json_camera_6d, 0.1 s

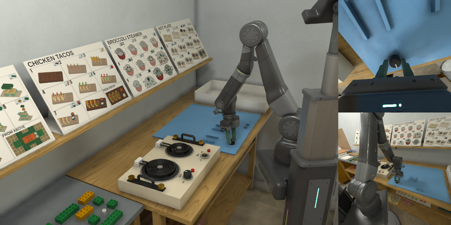R 327 143 1667, 14 95 29, 69 -31 65, 37. Base. Camera 830, -3 -92 -39
{"arm": {"position": [0.327, 0.143, 1.667], "rotation": [-0.707, -0.107, 0.699, 0.693, -0.306, 0.653], "gripper": 0.037}, "base": [0.000, 0.000, 0.000]}

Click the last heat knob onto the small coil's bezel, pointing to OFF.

{"arm": {"position": [0.327, 0.144, 1.667], "rotation": [-0.707, -0.108, 0.699, 0.693, -0.305, 0.653], "gripper": 0.000}, "base": [0.000, 0.000, 0.000]}
